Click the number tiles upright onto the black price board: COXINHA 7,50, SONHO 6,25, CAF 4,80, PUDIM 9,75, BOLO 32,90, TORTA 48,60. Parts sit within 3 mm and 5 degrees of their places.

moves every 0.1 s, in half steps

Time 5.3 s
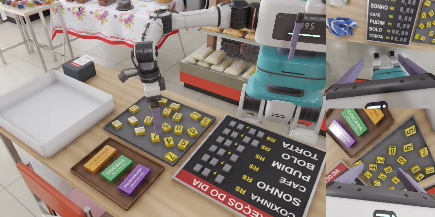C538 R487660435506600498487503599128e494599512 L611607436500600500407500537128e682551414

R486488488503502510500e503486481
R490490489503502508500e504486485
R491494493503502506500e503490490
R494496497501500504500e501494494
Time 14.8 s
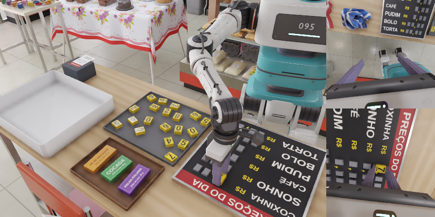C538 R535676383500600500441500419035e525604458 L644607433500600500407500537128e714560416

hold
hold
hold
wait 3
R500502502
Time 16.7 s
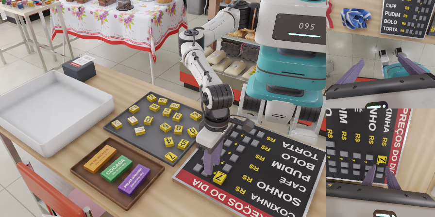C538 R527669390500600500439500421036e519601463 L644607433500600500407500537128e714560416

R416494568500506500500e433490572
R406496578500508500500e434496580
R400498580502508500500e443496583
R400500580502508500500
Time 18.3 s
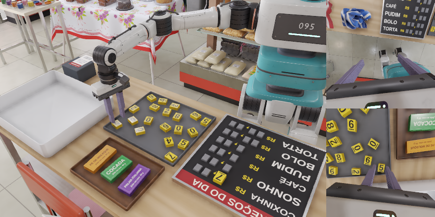C538 R447671454501600499423501436036e494600513 L644607433500600500407500537128e714560416

R485514510
R494512503
R500508500
hold
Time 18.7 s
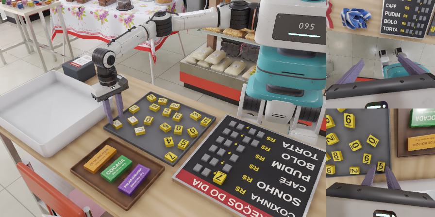C538 R446673455500600500423500436036e494601513 L644607433500600500407500537128e714560416

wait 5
R500498498
hold
hold
hold
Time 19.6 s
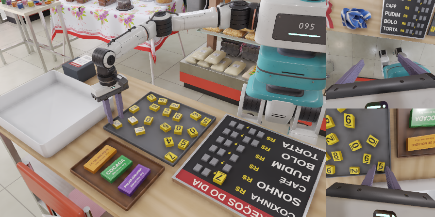C538 R446673455500600500423500436036e494601513 L644607433500600500407500537128e714560416

R500508498
R500516498
R500522498
R498522500
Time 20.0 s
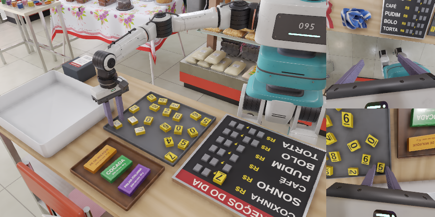C538 R446675455500600500423500436036e494602512 L644607433500600500407500537128e714560416

R498516500
R500508500
hold
hold
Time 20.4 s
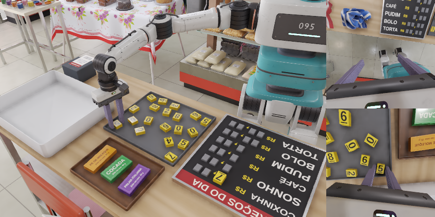C538 R446678454500600500423500436036e494603512 L644607433500600500407500537128e714560416

hold
R498500500500500500481
hold
hold
hold
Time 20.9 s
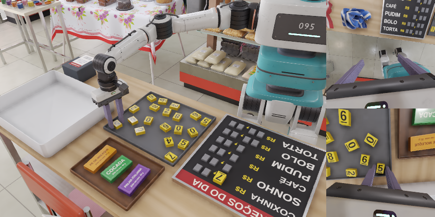C538 R446678454500600500423500436036e494603512 L644607433500600500407500537128e714560416

hold
hold
hold
hold
R500492500e500492502
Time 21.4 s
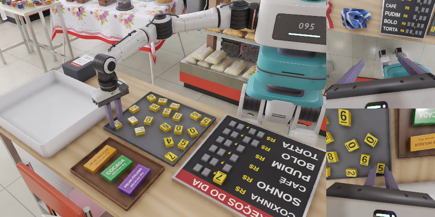C538 R446678454500600500423500436027e494603512 L644607433500600500407500537128e714560416

R500482500e501488504
R500476502e498488502
R502472500
R511472492502506500500
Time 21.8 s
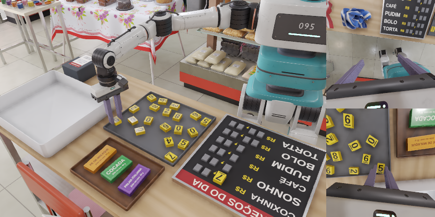C538 R446672454500600500422500437027e494600513 L644607433500600500407500537128e714560416

R522472483502512500500
R541474464500520500500
R560478451500528500500
R576484439500534500500
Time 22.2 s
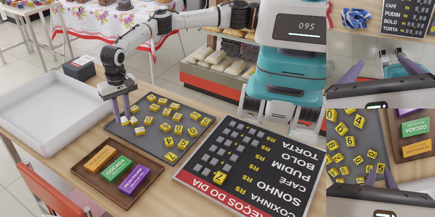C538 R457667446500600500412500452027e494599512 L644607433500600500407500537128e714560416

R586490432500540498500
R589496427500544498500e503494463
R591500427500544498500
R591500427500542498500
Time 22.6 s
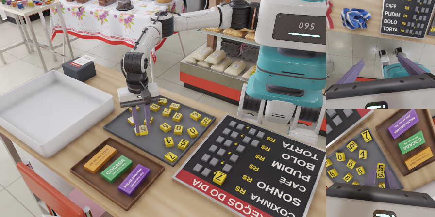C538 R477666429500600500402500482027e495598504 L644607433500600500407500537128e714560416

R589502429500542500500
R589500429500544500500
R589500427500544498500e522496436
R587500427500544498500e527494434
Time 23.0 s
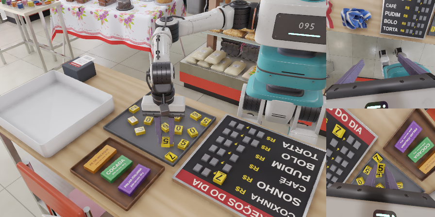C538 R497666413500600500401500515027e499598490 L644607433500600500407500537128e714560416

R589498427498542500500e533498433
R589502429498542500500e537500432
R587504429500542500500
R580508437500538500500
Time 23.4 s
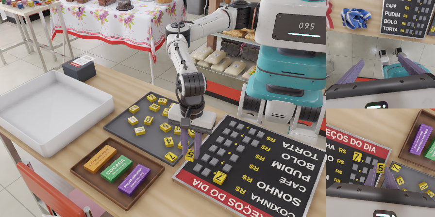C538 R516667398500600500411500545027e508598474 L644607433500600500407500537128e714560416

R567510446500534500500
R545512461498524500500
R527514476498514500500
R513514490
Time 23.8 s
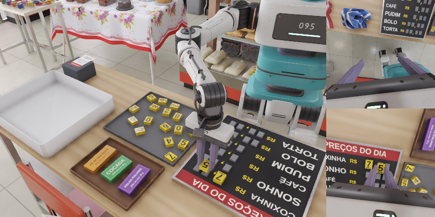C538 R526669390500600500419500559027e516600465 L644607433500600500407500537128e714560416

R504512497
R500508500
hold
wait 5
R500506500500502500500
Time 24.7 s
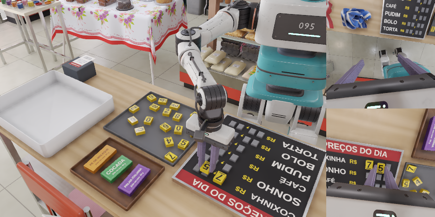C538 R526671390500600500419500559027e517601465 L644607433500600500407500537128e714560416

R500514500500504500500
R500518502
R500516502
R500516500
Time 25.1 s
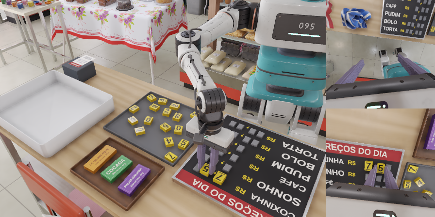C538 R526674390500600500420500560027e517603465 L644607433500600500407500537128e714560416

R500518500
R500522500
R500532500
R500538500
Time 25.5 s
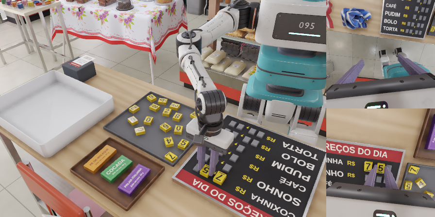C538 R526675390500600499420500561027e517603465 L644607434500600500407500537128e714560416

R500544502
hold
R500540502
R500528502e498504502
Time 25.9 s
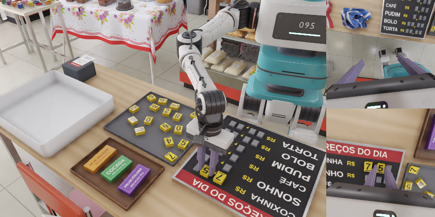C538 R526675390499600499420500561027e517604465 L644607434500600500407500537128e714560416

R500514502
R500504502
R500496500
R500494500
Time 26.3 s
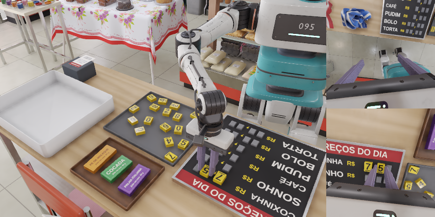C538 R526675390500600499420500561027e516603465 L644607433500600500407500537128e714560416

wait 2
R500496500502500500510
R500498500500500500506
hold
R500500500
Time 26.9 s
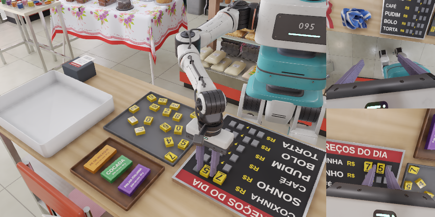C538 R525675390499600499421500561037e516603465 L644607433500600500407500537128e714560416

R502502502
hold
hold
hold
R500494500
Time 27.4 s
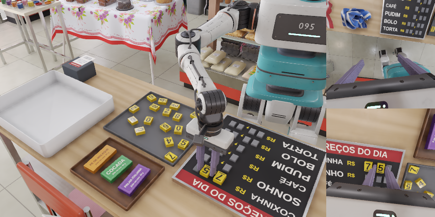C538 R526675390500600499420500561033e516603465 L644607433500600500407500537128e714560416

R500486500
R500480500
R498478502500500500511
R491480509500496500500
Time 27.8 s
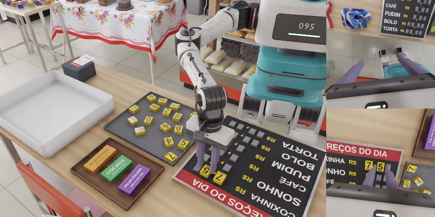C538 R526671391500600499420500561033e516601465 L644607433500600500407500537128e714560416

R480486519502490500500
R460490536502482500500
R443490554500472498500
R427492569500466498500e446490574
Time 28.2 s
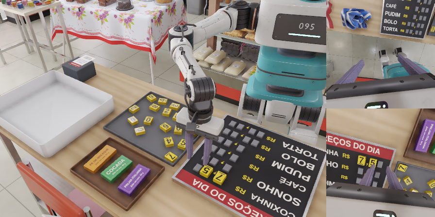C538 R517668398500600500413500549044e509600473 L644607433500600500407500537128e714560416

R420496578500462500500
R418498580500460500500
R416500580502460500500
R416500580502460500500
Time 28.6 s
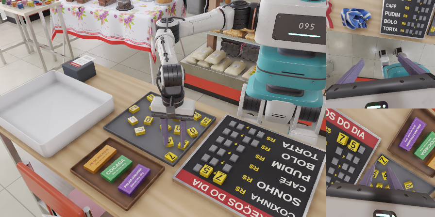C538 R499668416500600499402500521044e499599491 L644607433500600500407500537128e714560416

R416502578500460500500
R416502580500460500500e479494569
R418504580502460502500
R427506571500464502500
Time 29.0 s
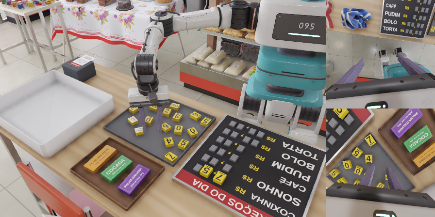C538 R480668434500600500401500490044e494599508 L644607433500600500407500537128e714560416

R437510559500470500500
R455514542500478500500
R473514526502486502500
R487514512502494502500
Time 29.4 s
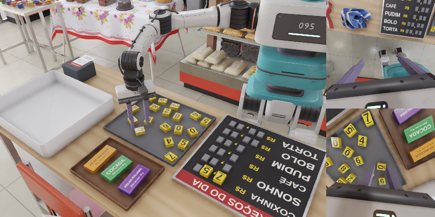C538 R470671444500600500404500473044e494600515 L644607433500600500407500537128e714560416

R496514503
hold
hold
hold
hold
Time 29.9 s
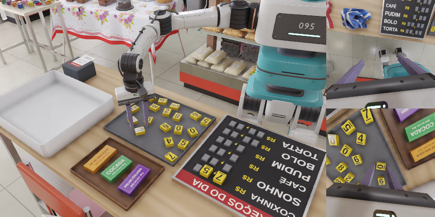C538 R470673444500600500404500472044e494600515 L644607433500600500407500537128e714560416

hold
R500508498
R500516498
R500524500500502500500
R500526500
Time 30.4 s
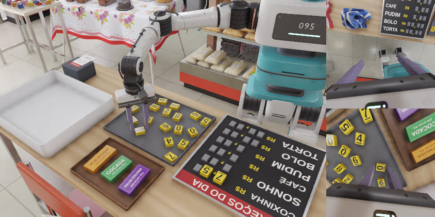C538 R470676444500600500404500473044e494601514 L644607433500600500407500537128e714560416

R498520500
R498512500
R500506500
hold
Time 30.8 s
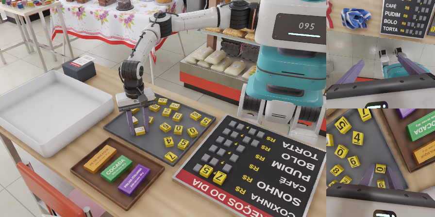C538 R469679444500600500404500473044e494602514 L644607433500600500407500537128e714560416

hold
R500500500500500500481
hold
hold
hold
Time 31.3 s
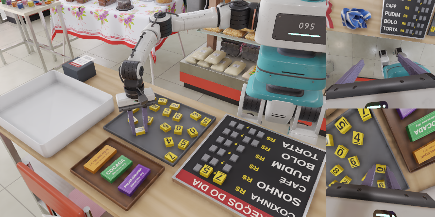C538 R470679444500600500404500473035e494602514 L644607433500600500407500537128e714560416

hold
hold
R500492500
R500482500
R500474500
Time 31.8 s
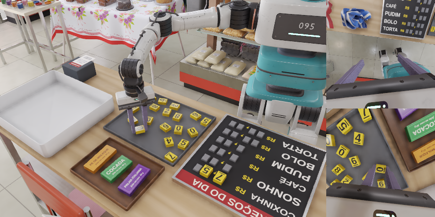C538 R470676444500600500404500473035e494602514 L644607433500600500407500537128e714560416

R502470500
R505470493500508500500
R513472488500520500500
R527474474500536500500e500486482
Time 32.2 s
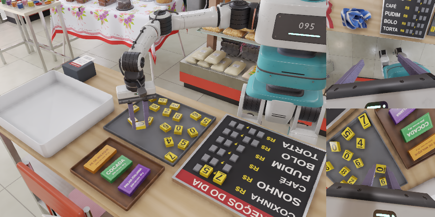C538 R472670442500600500401500484035e494600514 L644607433500600500407500537128e714560416

R539478462500554500500
R548484453500568500500
R553490448500576498500
R555496446500580498500
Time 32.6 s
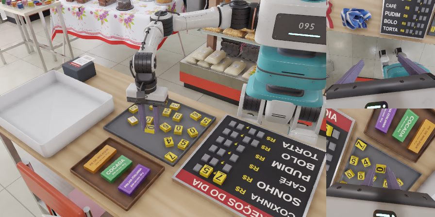C538 R481667432500600500404500529035e495599506 L644607433500600500407500537128e714560416

R557500446500580500500
R557500446500580500500e512496452
R555500446500582498500e515496449
R555500444498582498500e515496449
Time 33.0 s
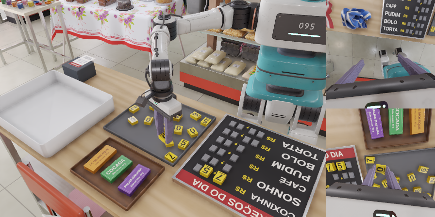C538 R495667419500600500445500584035e498599495 L644607433500600500407500537128e714560416

R557502446498580500500
R555500446500580500500
R555500446500582500500
R555502446500582500500
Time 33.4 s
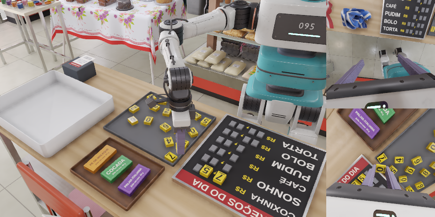C538 R508667407500600500504500600035e503599483 L644607433500600500407500537128e714560416

R555504448500580500500
R550506451498572500500e530498455
R543510458498560500500
R528512472500544500500
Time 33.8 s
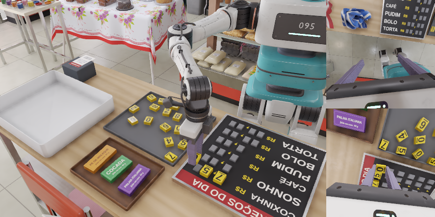C538 R518669397500600500552500585035e510599472 L644607433500600500407500537128e714560416

R518514483500526500500
R507514491498512500500
R502512498
hold
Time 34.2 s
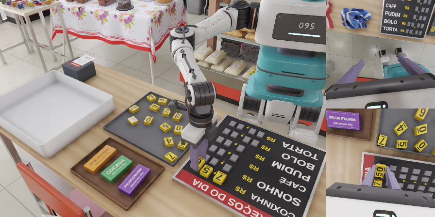C538 R520671395500600500559500580035e512601470 L644607433500600500407500537128e714560416

R498502500
hold
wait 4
R500508500500502500500
R500516500
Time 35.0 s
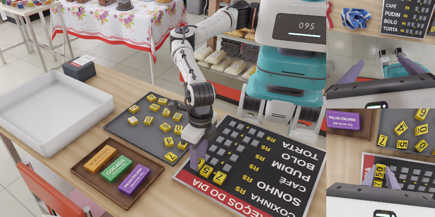C538 R519672395500600500560500580035e512601470 L644607433500600500407500537128e714560416

R500518500
R500516500
R502516500
R500518500
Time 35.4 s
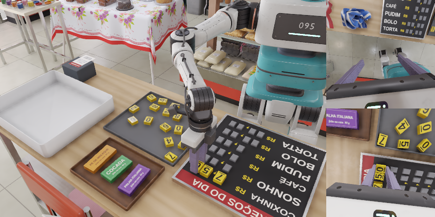C538 R520676395500600500560500580035e512603470 L644607433500600500407500537128e714560416

R500522500
R500530502
R500538502
R500542502502500500500
